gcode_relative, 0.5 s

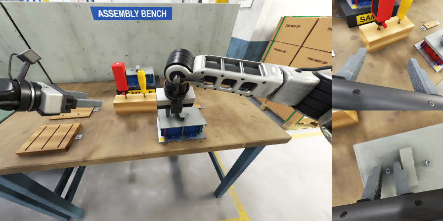R 470 0 83, 34 6 -94, 17 -99 0, 21. L 434 263 161, 73 -42 -54, -50 -87 0, 72. Base. Camera 126 4 373, 78 4 -63, 5 -100 0

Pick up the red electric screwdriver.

T1 G91 G1 X-0.1 Y-1.0 Z24.2 A0.0 B0.0 C0.3 S21.0
T2 G91 G1 X39.6 Y-22.7 Z8.9 A0.5 B1.0 C13.6 S72.1
